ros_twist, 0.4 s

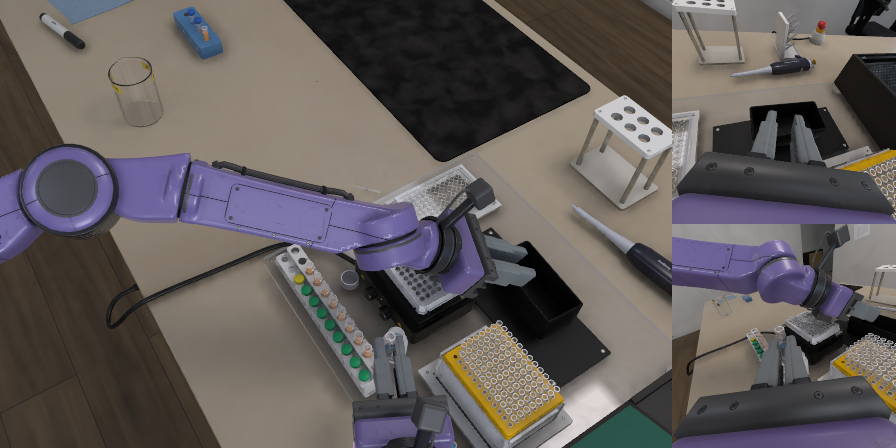R 582 -43 130, 46 87 -18, 88 -47 0, 10. L 803 -14 90, 79 -32 -52, -38 -93 0, 22. Camera 361 -298 806, 31 52 -80, 85 -53 -1

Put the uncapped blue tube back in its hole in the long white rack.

right_twist: {linear: {x: 0.000, y: 0.000, z: 0.000}, angular: {x: 0.00, y: 0.00, z: 0.00}}
right_gripper: {position: 0.006}
left_twist: {linear: {x: -0.153, y: -0.008, z: 0.150}, angular: {x: 0.06, y: 0.14, z: -0.48}}
left_gripper: {position: 0.022}
